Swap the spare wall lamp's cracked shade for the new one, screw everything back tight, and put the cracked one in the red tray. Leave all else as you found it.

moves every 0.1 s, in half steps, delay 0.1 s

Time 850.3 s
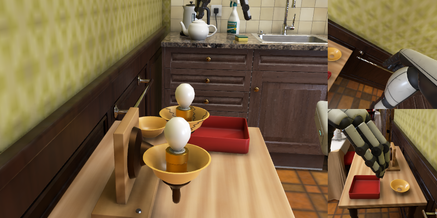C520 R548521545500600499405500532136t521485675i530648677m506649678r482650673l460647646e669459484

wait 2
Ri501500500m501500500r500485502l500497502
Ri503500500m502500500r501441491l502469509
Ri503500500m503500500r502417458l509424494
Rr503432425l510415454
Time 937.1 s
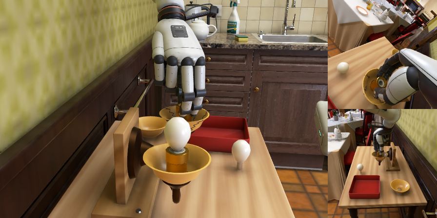C520 R512565433498600500535500406030t522540676i534590677m509592678r486560580l469559573e594481482

R501498503501444496500
R502498501501468496500
hold
hold
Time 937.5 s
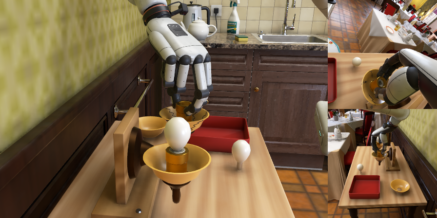C520 R512565433499600499564500423030t522540676i534590677m509592678r486560580l469559573e588488479

hold
R502486501
R504470501
R503446503
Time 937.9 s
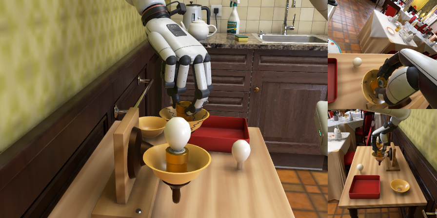C520 R512564433500600499564500423030t522540676i534590677m509592678r486560580l469559573e587489479

R507422498500502500500
R523408483500514500500
R542406467500528500500
R551416459500546500500
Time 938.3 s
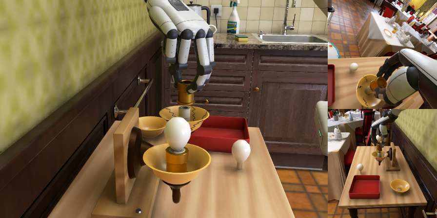C520 R515547430500600500558500419030t521540676i534590677m509592678r486560580l469559573e594482479

R552428457500562500500
R555442456499568502500
R555454456497568501500
R558476453497568501500
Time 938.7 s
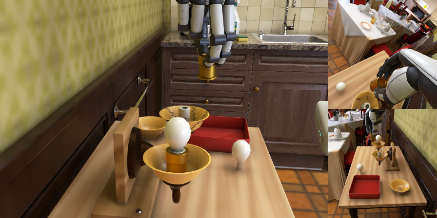C520 R524534422501600501523501403030t521540676i534590677m509592678r486560580l469559573e611469482

R558498453497568503500
R551524459499566504500
R542542467499562504500
R531552475499558504500
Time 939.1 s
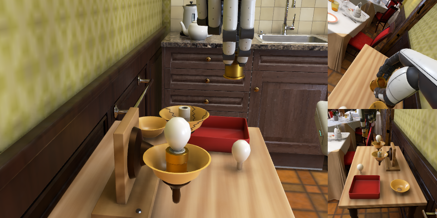C520 R537534411501600501467501406030t521540676i534590677m509592678r486560580l469559573e638459487

R523556483499554504500
R518554487499548504500
R512550490499544502500
R509546493499542502500
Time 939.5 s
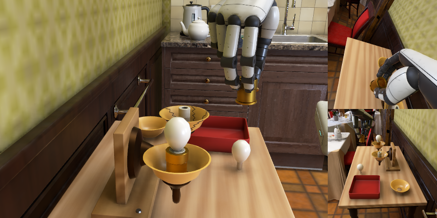C520 R541545407501600500436501423030t521540676i534590677m509592678r486560580l469559573e645458488

R508544495499538502500
R508542496501536503500
R506542496501534503500
R505542498501534503500
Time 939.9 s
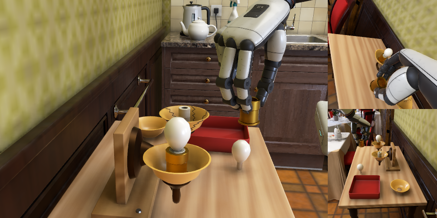C520 R542554406501600500416501445030t521540676i534590677m509592678r486560580l469559573e646458488

R505544498502536501500
R503548497500540500500
R503552497500544500500
R503562499501546503500
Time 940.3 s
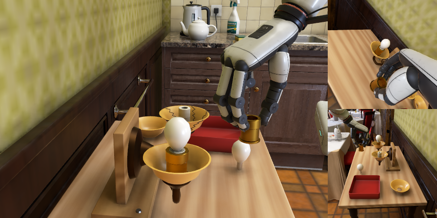C520 R543564405501600499404501471030t521540676i534590677m509592678r486560580l469559573e643459485

R503574499501548503500
R503582499502540501500
R503586499502528501500
R503578499502516501500
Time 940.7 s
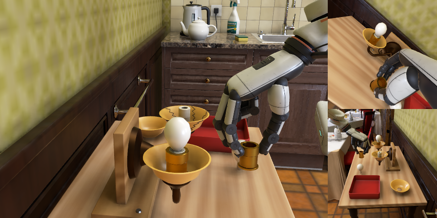C520 R544579404500600499400500504030t521540676i534590677m509592678r486560580l469559573e636461475

R502560501
R501538503500502500500
R501522503t502522494r500501499
R501508503
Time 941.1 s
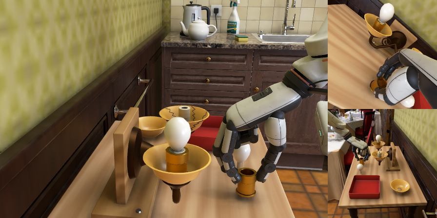C520 R544593404500600500401500512030t521540676i534590677m509592678r486560580l469559573e631465467

hold
Rt501517496i498493498m499490497
Rt501515496i498494498m500491497
Rm500491497
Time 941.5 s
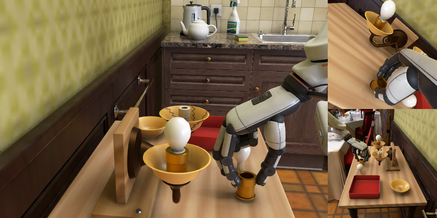C520 R544595404500600500401500512030t522540676i534591677m509592678r486561579l469559572e630465467

hold
hold
R499498502
hold
hold
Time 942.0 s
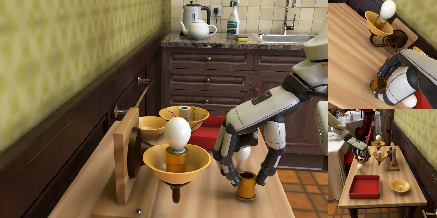C520 R544595404500600500401500512030t522540676i534591677m509592678r486561579l469559572e630465467

hold
R500502500
R500504500
R501506503
R501504503
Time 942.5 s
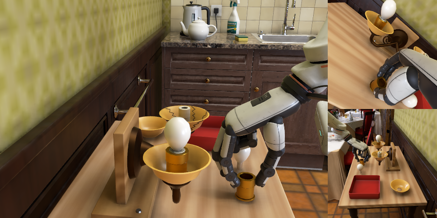C520 R544595404500600500401500512030t522540676i534591677m509592678r486561579l469559572e630465466

R501504503
R501498503t500516496
hold
hold
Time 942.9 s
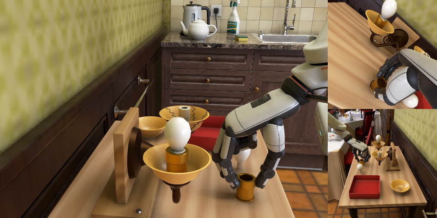C520 R544596404500600500401500512030t522540676i534591677m509592678r486561579l469559572e630465466

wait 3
Rt500509498i500496499m500495498
R502498501499498502500t500501500i500499500m500499500
Rt500499500i500501500m500501500
Rt500499500i500502500m500502500
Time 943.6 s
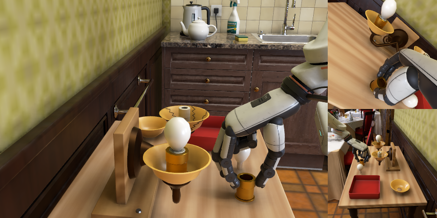C520 R544596404500600500401500511031t522539677i534591677m509592678r486561579l469559572e630465466

Rt500499500i500502500m500502500
Rt500498500i500503500m500503500
R499488502t500492500i500508500m500508500r500499502l500499502
R499472502t500488500i500514501m500513500r500497509l500499505
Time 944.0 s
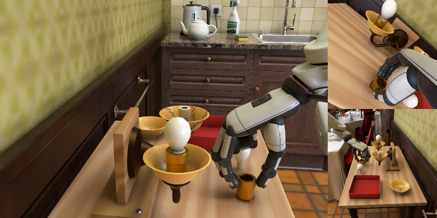C520 R544596404500600500401500511036t522537677i534594678m509595678r486561579l469559572e630465466

R501444503t500485500i500517501m500516500r500499507l501496506
R500420504500498500500t500484500i500518500m500517500r500499504l501498507
R495400509500486500500t499483500i500517500m500517500r500500503l500500504
R485392518501474498500t500483500i500517500m500517500l500501504
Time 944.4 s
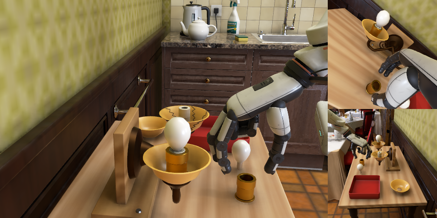C520 R543585404499600500401499510072t522520677i534613678m509614678r486559587l469556579e634462472

R472396528501468498500t500483500i500517500m500517500r500500503
R461408537500466500500t500484499i500515499m500515499r500500503
R451430546500466500500r500500503l501499501
R446450553500468500500t500495500l501499501
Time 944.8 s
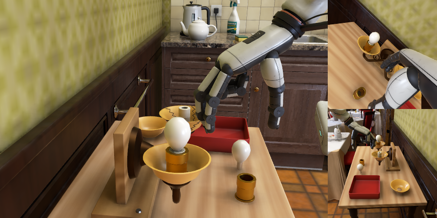C520 R538563409500600500401500488117t521498677i534636678m509636678r486558591l469557583e642459483

R446474554500470500500r500499502l501499501
R443486556500472500500
R441498555500474500500
R441508555499474502500
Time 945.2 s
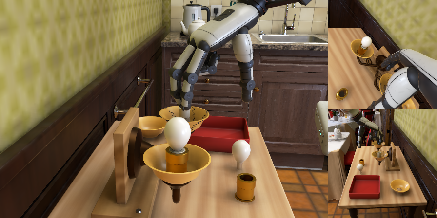C520 R526556420501600500406500465126t521492677i534640678m509640678r486557593l470555584e640459486

R446524553499480502500
R450540548499486502500
R467548531
R489548513
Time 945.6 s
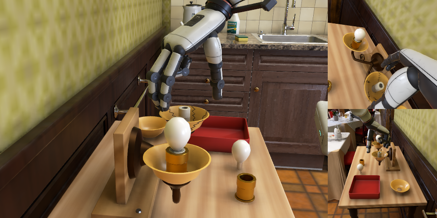C520 R512563432500600499413500451126t521493677i534640678m509640678r486557594l470555585e629461486

R503536503
R506520500
R504508501502500501500
hold
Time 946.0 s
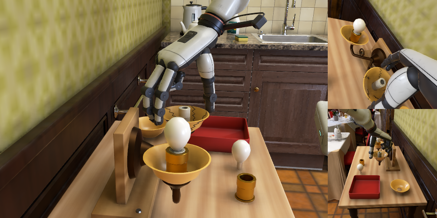C520 R512569433500600499413500451126t521493677i534640678m509640678r486557594l470555585e627462485

R502498501
hold
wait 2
Rt500504500i500494501m500495501
Ri500493501
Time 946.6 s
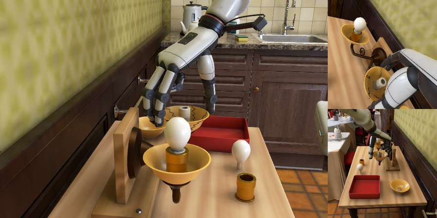C520 R512570433500600500413500451126t521493677i534640678m509640678r486557594l470555585e627462485

Rt500504500m500495500
Rt500504500i500496500m500496500
Rt500504500m500496500
Rt500504500i500497500m500495500
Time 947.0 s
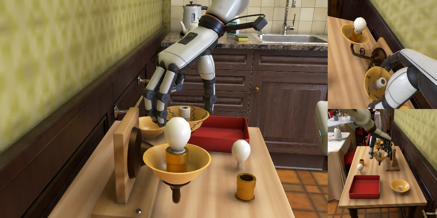C520 R512570433500600500413500451112t522499677i534631678m509633678r486557594l470555585e627462485

Rt500503500i500497500m500495500
Rt500498500i500497500m500500499
Rt500502500i500501500m500499500
Rt500509501i499499500m500497500r500500497l500501498
Rt500516501i499496500m500494500r500500496l501500496
Rt500515501i499494501m500492500r500500496l501501496
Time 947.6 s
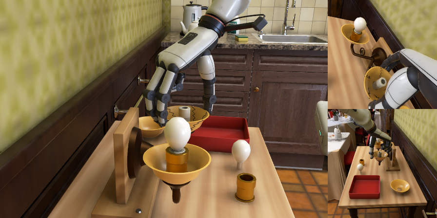C520 R512570433500600500413500451106t522503677i534630678m509630678r486557591l470556582e627462485

R502494501t500514500i500492500m500491499r500500496l501501496
R502484501500496500500r500500496l501501496
R502466501500492500500r500501496
R501444503499490502500t500515501m500494500r500501496l500501497
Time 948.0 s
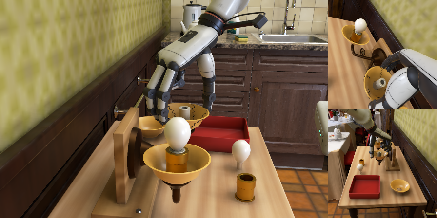C520 R512568433500600500414500449104t521503677i534629678m509627678r486557586l470557578e628462485

R505424508499488502500r499501496l500501497
R513414522500488500500
R525428541i499493501r499501497l500501497
R542468565
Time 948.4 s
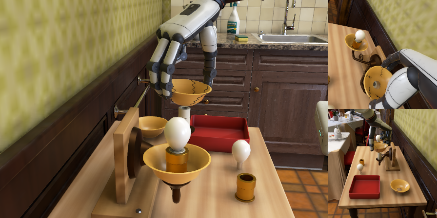C520 R513552436499600500419499442102t521504677i534629678m509627678r486558582l470558575e633460487

R554510584
R557536587499498497500t501513501i499491501r500502499l500501499
R554546584
R551554581
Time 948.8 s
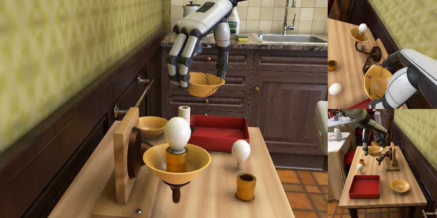C520 R525556454499600499419498441103t521504677i534629678m509626678r486560580l469560572e647458493

R550562578
R549566576
R545566568
R537562556
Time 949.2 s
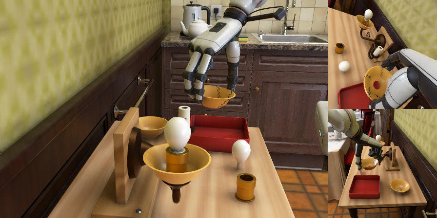C520 R534568469499600498419498441103t521504677i534629678m509626678r486560580l469560572e651458494

R527558542
R517548528503500499500
R511538517
R506522507t502514501r500501499
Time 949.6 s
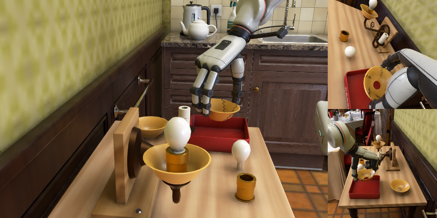C520 R539580477500600499419499441103t521504677i534629678m509626678r486560580l469560572e649458494

R504512501
R502504501
hold
hold
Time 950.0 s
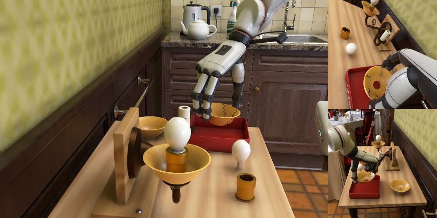C520 R540583477500600500419500441102t522504677i534629678m509626678r486561579l469560572e647458494

R499508502
R499520502
R499532504
R499538504
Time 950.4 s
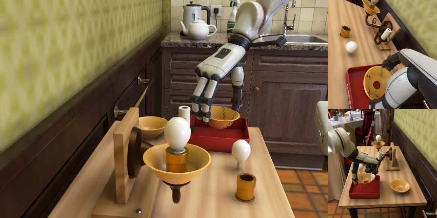C520 R539586477500600500419500441102t522504677i534629678m509626678r486561579l469560572e645458494

R499538504
R501532503
R502522501
R502512501
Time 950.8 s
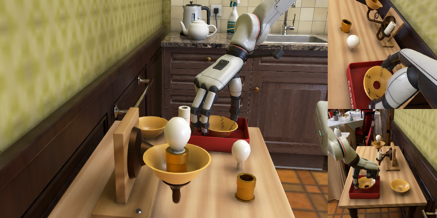C520 R539595478500600500419500441102t522504677i534629678m509626678r486561579l469560572e638459495

R502504501
hold
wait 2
R502500501
R502504501
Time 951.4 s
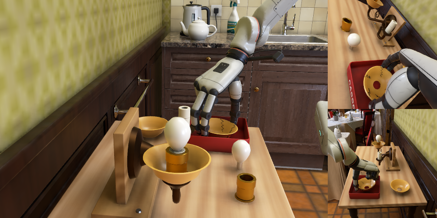C520 R539595478500600500419500441102t522504677i534629678m509626678r486561579l469560572e637459495

R502506501
R502504501
R502496501
hold
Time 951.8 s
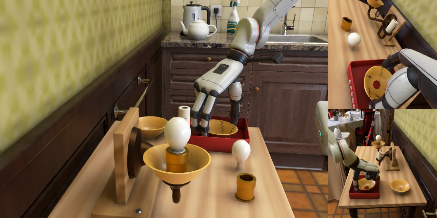C520 R539596478500600500419500441102t522504677i534629678m509626678r486561579l469560572e636459495

hold
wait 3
Rt500508500i499495500m500497499
R500500500500502500500t500501500i500499500m500499500
Rt500499500i500501500m500501500
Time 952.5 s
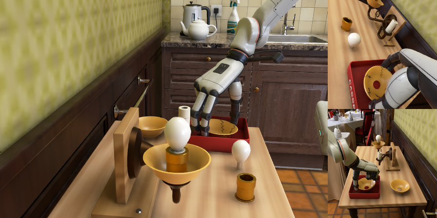C520 R539596478500600500419500442103t522503677i534629678m508626678r486561579l469560572e637459495

R502498501t500499500i500502500m500502500
Rt500499500i500502500m500503500
Rt500498500i500503500m500503500
R501498503500502500500t500492500i500507500m500511500r500498503l501498503
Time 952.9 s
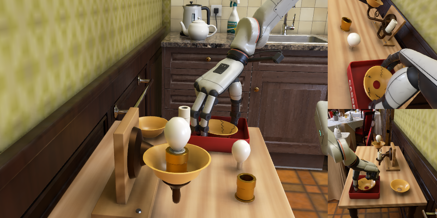C520 R539596478500600500418500442108t522501677i534632678m508629678r486561579l469560572e637459495

Rt500491500i500508500m500511500r500499505l500498505
R502488501500500500500t500495500r500496507l501497508
R500476500500496500500i499502500r500498508
R490458503i499500500r500500505l500500504
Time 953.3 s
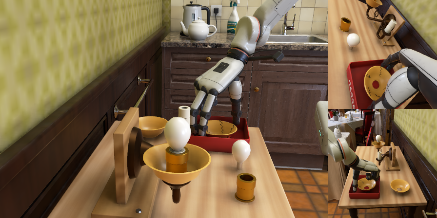C520 R539594478500600500418500442126t521493677i534640678m509640678r486557586l469556579e638459495

R476448506500500500500r500501505l500500502
R443454511500502500500r500500503l500500502
R413470517500504500500r500500503l501500502
R396484521r500499502l501500502
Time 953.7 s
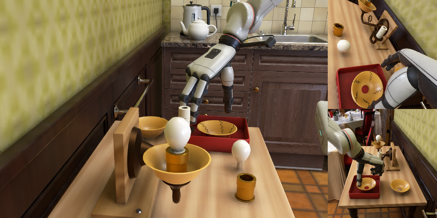C520 R530585479500600500418500442125t521493677i534640678m509640678r486558592l469556582e639459495

R394488520500504500500
R395490519499504502500l500499501
R398494517499504502500
R406502518500504504500
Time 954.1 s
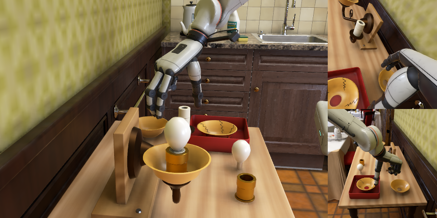C520 R504583484502600500417501445125t521493677i533640678m508640678r486557594l469556584e617465498

R418508514500504504500
R441514510l501500500
R461518507
R480518503
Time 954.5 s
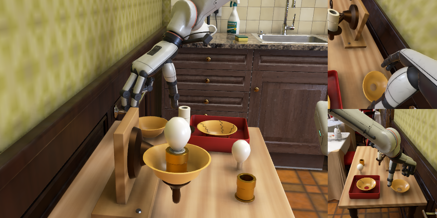C520 R490587487501600500416501446125t521493677i533640678m508640678r486557594l470556584e605472499

R493512502
R500504500
hold
hold
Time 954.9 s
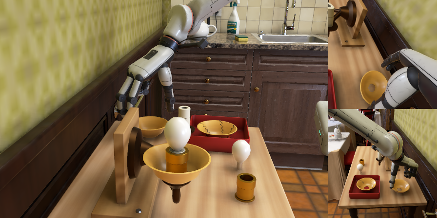C520 R489588487500600500416500446125t521493677i533640678m508640678r486557594l470556584e604473499

hold
hold
hold
R504498501
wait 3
R502510501
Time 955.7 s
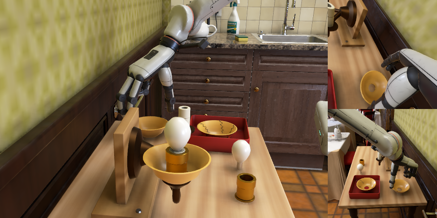C520 R489588487500600500416500446125t521493677i533640678m508640678r486557594l470556584e604472499

R501522503
R501532503
R501532503
R502524501
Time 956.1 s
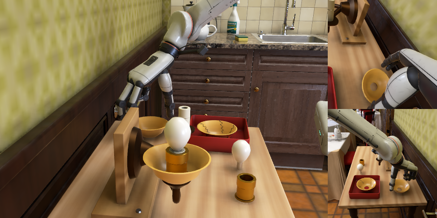C520 R489594487500600500416500446125t521493677i533640678m508640678r486557594l470556584e602474500

R502514501
R502504501
hold
hold
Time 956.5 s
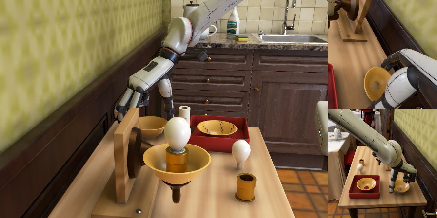C520 R489597487500600500416500446125t521493677i533640678m508640678r486557594l470556584e600475500

hold
R501498503
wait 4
Rt500503499i500495500m500495500
hold
Rt500503500i500495500m500495500
Rt500506500i500495500m501495500
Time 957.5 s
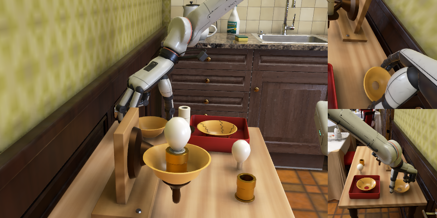C520 R489597487500600500416500446118t522496676i533635678m508636678r486557594l470556584e600475500

Ri500495500m501495500
Rt500505500i500495500m500495500
Rt499500500i501500500m500495500
Rt500502500i500499500m500499500
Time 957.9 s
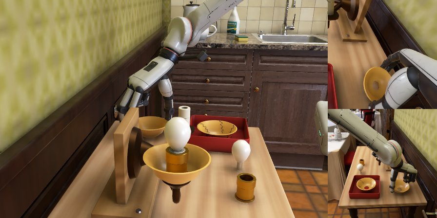C520 R489597487500600500416500446109t521500676i534631678m509630678r486557594l470556584e600475500

Rt500508501i500497501m500498500r500500499l500500499
Rt500515501i499493501m500496500r500500496l500500496
Rt500518501i499492501m500493500l501500496
Rt501516501r500500496l501501496
R502492501m500492500r500500496l501501496
R502482501r499500496
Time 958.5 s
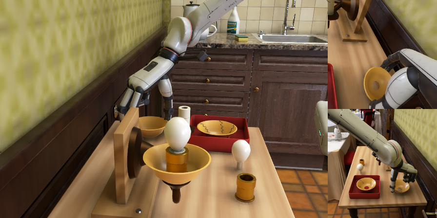C520 R489597487500600500416500446105t521503677i533630678m509630678r486557590l470556580e600475500

R502460501i500491500r499501496l500501497
R503434497m500494499r500501496l500501497
R509414488500502500500
R514400475r500501497l500501497
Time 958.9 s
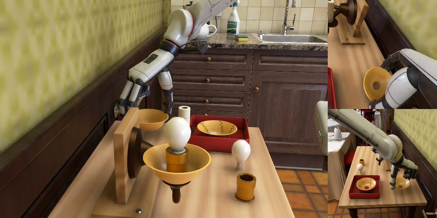C520 R489589487500600500416500446104t521503677i534630678m509628678r486557584l470558576e604473499

R519398460
R524404447501502498500r499502498l500501498
R531414435
R534424425498502499500
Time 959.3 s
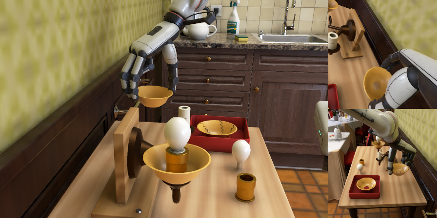C520 R492568479499600500415500447104t521503677i534630678m509628678r486558581l469559573e615466496

R538436416498504499500m499495500r500502498
R542446409
R544456405500502500500
R544466403
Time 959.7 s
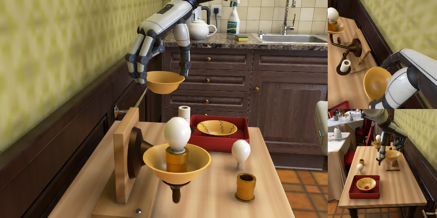C520 R500554460500600500414500450104t521503677i534630678m509628678r486561579l469559572e626462491

R541478406498502499500
R538490416
R531504435
R521518455
